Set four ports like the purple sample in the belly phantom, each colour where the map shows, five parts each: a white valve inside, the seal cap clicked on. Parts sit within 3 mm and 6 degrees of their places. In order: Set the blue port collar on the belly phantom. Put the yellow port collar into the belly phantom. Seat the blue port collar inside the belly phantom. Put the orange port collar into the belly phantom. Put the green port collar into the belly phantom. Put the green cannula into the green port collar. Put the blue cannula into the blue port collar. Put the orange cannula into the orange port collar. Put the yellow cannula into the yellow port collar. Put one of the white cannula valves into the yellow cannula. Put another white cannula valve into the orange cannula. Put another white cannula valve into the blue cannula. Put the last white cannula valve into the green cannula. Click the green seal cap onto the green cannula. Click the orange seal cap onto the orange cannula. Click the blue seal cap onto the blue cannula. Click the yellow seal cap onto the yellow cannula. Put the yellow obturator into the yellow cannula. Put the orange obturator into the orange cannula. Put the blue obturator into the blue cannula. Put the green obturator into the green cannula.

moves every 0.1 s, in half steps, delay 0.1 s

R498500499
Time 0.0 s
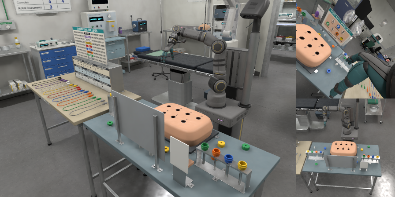C524 R530595631500600500426500432080t513490603i518589604m503590605e613572616

Rm500499500
Ri498500500m500484499
Ri496500500m500463488
Ri496500500m501453468
Ri497500500m502465463
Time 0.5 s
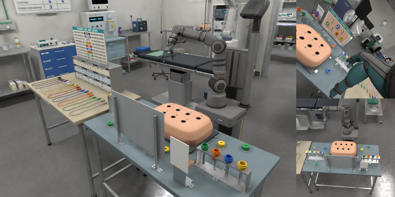C524 R530595631500600500426500432073t513490603i515589604m503562599e613572616

hold
hold
Rm500499494
Rm500500496
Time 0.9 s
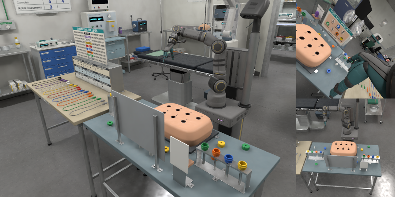C524 R530595631500600500426500432060t513490603i513589604m505537566e613572616

R497500498t500506501i500495501m500500497
R495500496t500511501i500489501
R484518491500502500500t500508501i500492501
R472546484500504500500t500505500i500494500
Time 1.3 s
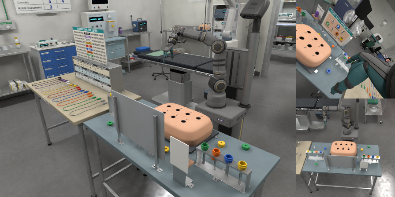C524 R530595631500600500426500432049t513497604i513580605m505537563e613572616

R458580476500506500500
R448606469500508500500t500511501i500488501m500500498
R442624465500510500500t500502500i500499500m500500499
R440632463500514500500
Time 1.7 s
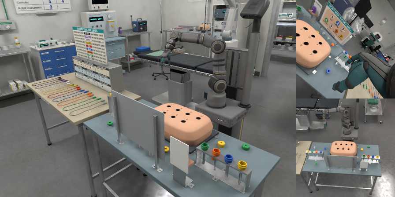C524 R524607627500600500424500435038t513504605i513572606m505537562e613572616

R438634462502514501500m500500501
R438634462502514501500
R438636462502514501500
R437636464500514500500
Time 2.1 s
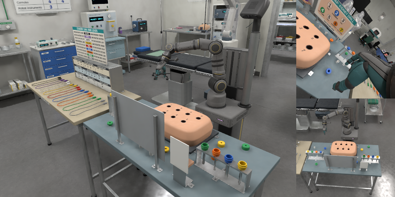C524 R515627622500600500420500440042t513502605i513576605m505536562e608572615

R437636464500514500500
R437636464502514501500
R437636464502516501500
R440638463500516503500
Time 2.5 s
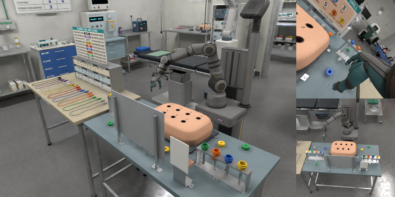C524 R505648617501600500416501446042t513502604i513576605m505537562e597574612

R443634466500514503500
R450628471499512502500
R461612479
R477592488500506500500
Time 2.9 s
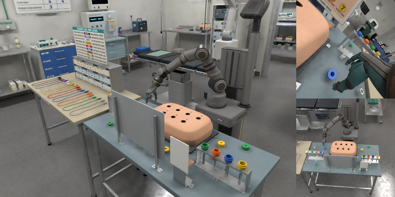C524 R497668612501600500412501452042t513502604i513576605m505537562e584580609

R489568495
R497546498
R498530499
R498518499
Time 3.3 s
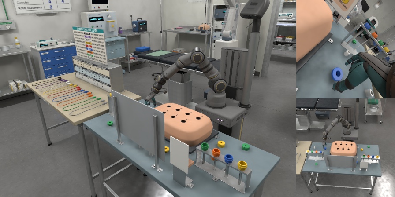C524 R495679611501600500411501454042t513502604i513576605m505537562e577584608

hold
R498506499
hold
R500502500
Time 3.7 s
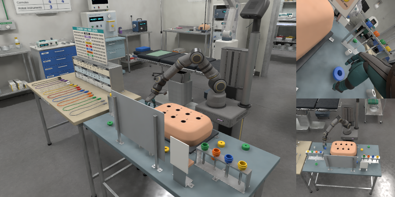C524 R495681611501600500411501454042t513502604i513576605m505537562e576585609

hold
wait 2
R498510496t500504500i500496500
R496520495t500505500i500494500
R496526495t500505500
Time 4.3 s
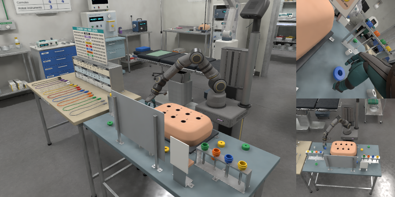C524 R495681611500600500411500454039t513503604i513574605m505537562e575585609

R498524499t500504500i500494500
Rt500504500i500495500
Ri500495500
Rt500504500i500495500
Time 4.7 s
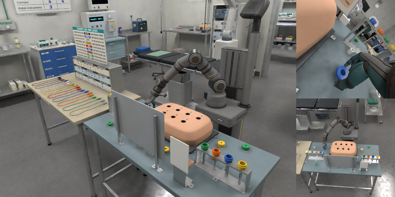C524 R494685610501600500411501454031t513509604i513567605m505537562e573587609

Rt500504500i500495500
R498500499t500504500i500495500
Rt500504500i500495500
Rt500504500i500495500
Ri500497500
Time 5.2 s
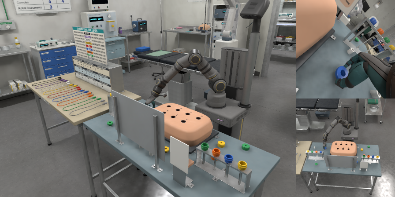C524 R494685610500600500411500454024t513513605i513561605m505537562e573587609

R500494500t500508499i500494499m500500498
R500486500t501511498i501490497m500500497
R500468500
R500446500t500512498i501488497m500500497
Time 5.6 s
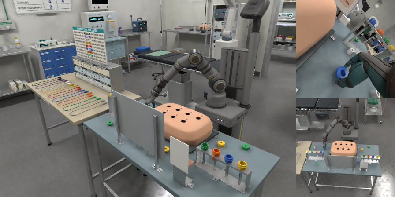C524 R494684610500600500411500454022t513514604i513560605m505537560e574587609

R500414497500496500500
R504386491500494500500i501489498m500500497
R516374472500490500500t501512498
R531376448500488500500
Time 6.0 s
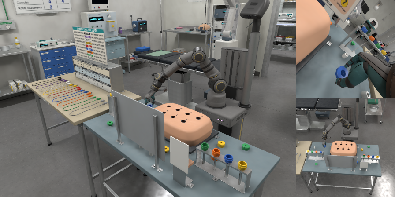C524 R494671610500600500412500452022t512514604i513560605m505537557e579583608

R546396420500488500500m500500498
R559420397500488500500
R566446380500488500500
R570466370500486500500m500500498
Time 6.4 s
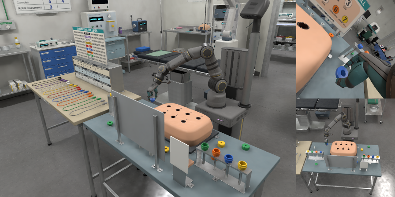C524 R501655598499600500415500447022t513514604i513560605m505537555e591576607

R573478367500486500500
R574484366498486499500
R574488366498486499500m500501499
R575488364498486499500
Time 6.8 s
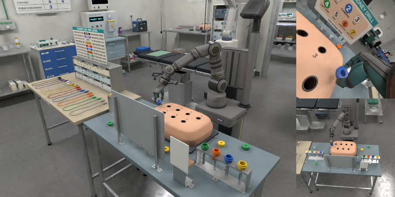C524 R512652578499600500419500441022t513514604i513560605m505537553e601573607

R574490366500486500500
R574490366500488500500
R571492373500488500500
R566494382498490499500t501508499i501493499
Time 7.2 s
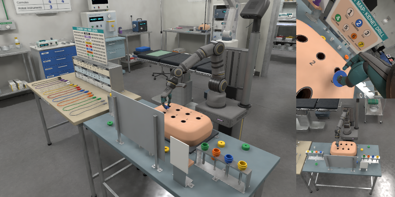C524 R523650557499600500423500436009t513523603i514552603m505538553e606572607

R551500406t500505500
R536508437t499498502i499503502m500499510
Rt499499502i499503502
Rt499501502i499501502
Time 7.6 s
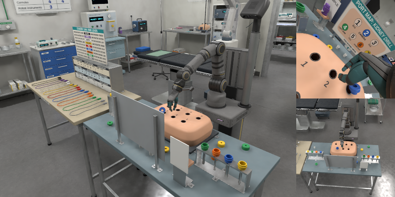C524 R530650543500600500426500433004t513526604i514550604m505536558e606573605

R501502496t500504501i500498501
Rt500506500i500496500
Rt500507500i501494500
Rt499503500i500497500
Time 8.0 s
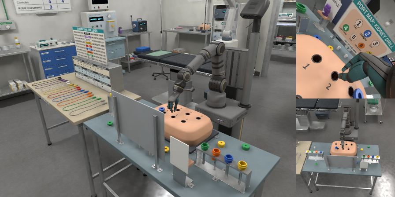C524 R531651542500600500426500433000t513530605i513548606m505537563e606573604

R497496498t499492500i499508500
R496492492t500486499i499515499
R490492470t500482500i499519500
R483498443t501481500i500519500
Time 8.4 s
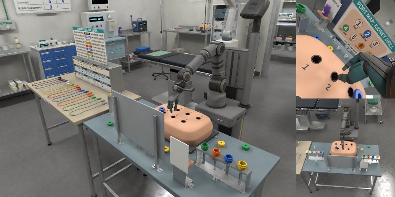C524 R531650541500600500426500433011t512523605i513556605m505537563e606573604

R473506411t500485500i500514500
R465514385
R461518370
R460522362
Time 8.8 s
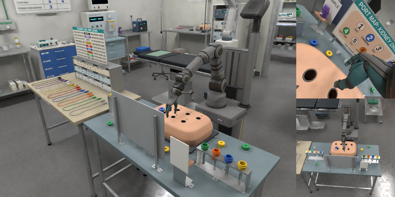C524 R526651528500600500426500433036t513506605i513573605m505537563e601575597

R459528360
R459538363
R462556373
R467578389
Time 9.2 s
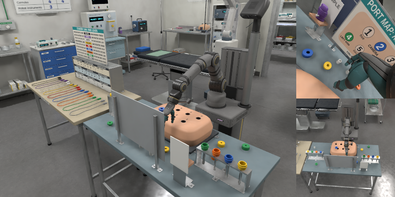C524 R520655507501600500426501433037t512505605i513573605m505537563e592584581

R478596419
R485608452
R493600480
R496582495
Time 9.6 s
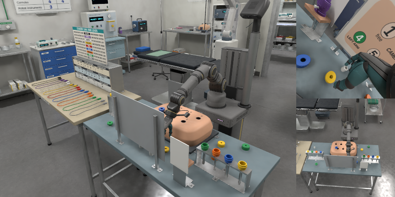C524 R516670495500600501426501433037t512505605i513573605m505537563e585597569

R498560499
R499542502
R499526502
R499516502
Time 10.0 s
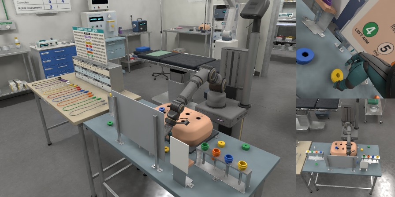C524 R516679495500600500426500433037t512505605i513573605m505537563e583601567

R499508502
R500504500
R500502500
hold
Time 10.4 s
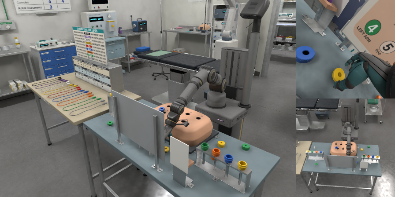C524 R516681495500600500426500433037t512505605i513573605m505537563e583602566

R499500502
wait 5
R499498502
hold
hold
R499508504t500503500i500496500
R499518504t500504500i500495500
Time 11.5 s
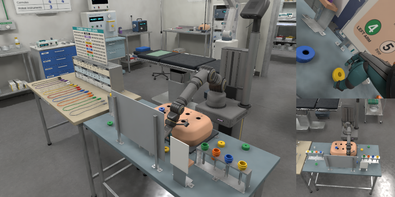C524 R516681495500600500426500433037t512505605i513573605m505537563e583602566

R499524504t500504500i500495500
R500522503t500504500i500495500
R500516503i500495500
Rt500504500i500495500
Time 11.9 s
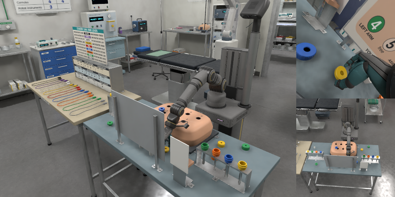C524 R516684495500600500426500433029t513510605i513567605m505537563e583603566

Rt500504500i500495500
Rt500504500i500495500
Rt500504500i500495500
R497498500t500503499i500497499
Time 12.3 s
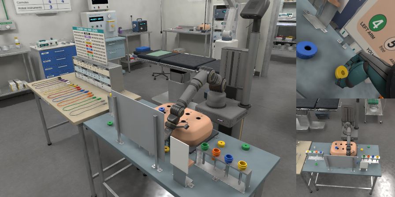C524 R516685495500600500426500433024t513513605i513562606m505537563e582603566

R497494500t501507499i501493499m500500498
R499486502t501511498i502489497m500500497
R500468500
R500446503500498500500t500512498i501489498m500500497
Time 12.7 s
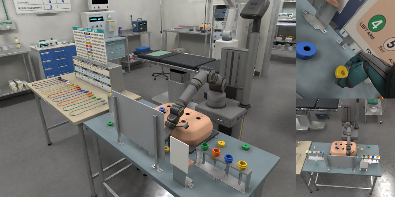C524 R516684495500600500426500433022t513514604i513561605m505537560e582603566

R500414503500496500500
R500386510500494500500m500500497
R503372530500492500500
R506372556500490500500
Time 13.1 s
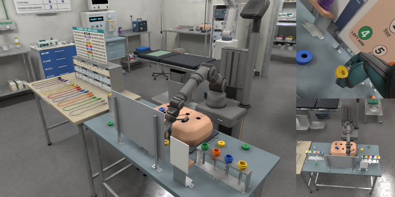C524 R516672496500600500427500431022t513515604i513561605m505537557e584599569

R509390589500488500500t501511499m500500498
R513412614501488498500
R516438633501488498500
R519456643501488498500t501511498m500500498
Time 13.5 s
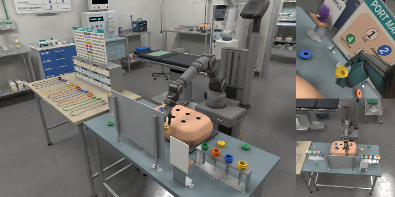C524 R517655508499600499431499427022t513514605i513561605m505537555e587587580

R517470649501488498500
R518476652501488498500
R518480652501488498500m500501499
R519482653501488498500
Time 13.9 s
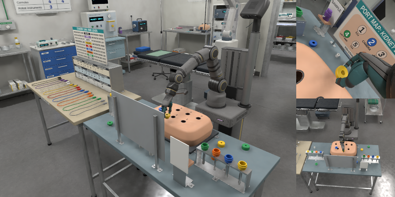C524 R521650531500600499436499423022t513515604i513561605m505537554e593577595

R519484653501488498500
R518484652501488498500
R518486652501488498500
R517488649501488498500
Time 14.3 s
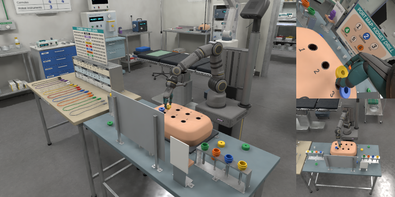C524 R524647554500600500441499419022t513515604i513561605m505538553e603573606

R516496643500490500500
R515508628500492500500
R511524590
R505538551
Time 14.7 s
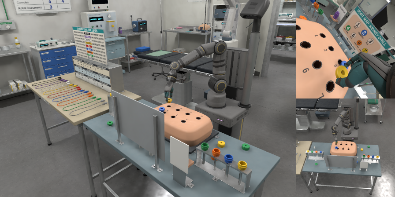C524 R527646575499600499445499416022t513515604i513561605m505538553e610572611

R502540521
R500536507
R499524502501500498500
R499516502
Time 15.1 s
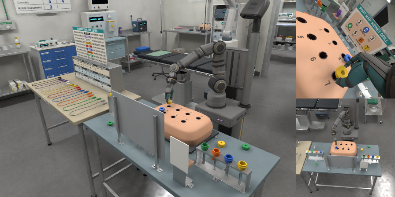C524 R528652579500600499446499416022t513515604i513561605m505538553e610572611

hold
hold
R498502499
R498502499
hold
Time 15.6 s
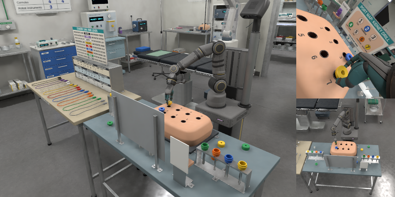C524 R528654579500600500446500416022t513515604i513561605m505538553e609572611

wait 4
R498500499
hold
hold
R498502499
R497506498
R495510496
R497514498
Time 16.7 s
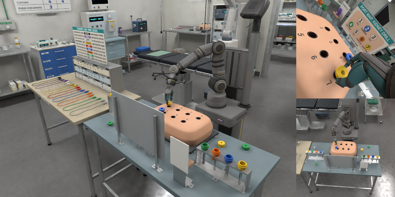C524 R527654579500600500446500416022t513515604i513561605m505538553e608572611

R497514498
R498516499
R498516499
R498516499
